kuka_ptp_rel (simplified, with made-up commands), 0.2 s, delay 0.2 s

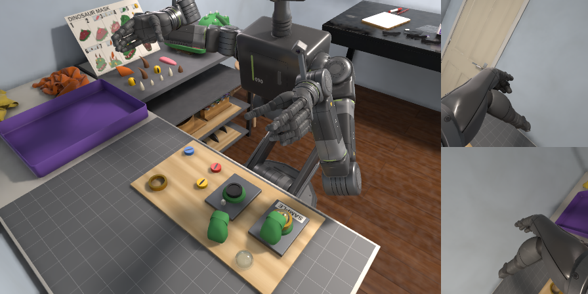R joints 111 53 -61 132 -141 88 -25, 511 -154 435, 77 63 -10, 63 -77 -1, 96, tips 15 -12 123, 21 106 124, 4 106 125, -13 107 122, -28 104 102. L joints 57 30 -7 136 5 -87 91, 534 260 382, 90 -39 -17, -43 -81 -40, 85, tips 15 12 123, 18 -105 124, 4 -71 117, -12 -81 121, -27 -91 108. Torso joints 178. Base. Camera 934 515 733, -55 -50 -67, -66 75 -2

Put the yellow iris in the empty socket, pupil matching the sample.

L: GRIP(71.7)
L: SET_middle({middle_x -0.5, middle_y 1.5, middle_z -1.2})
L: SET_little({little_x -0.5, little_y -1.8, little_z -4.9})
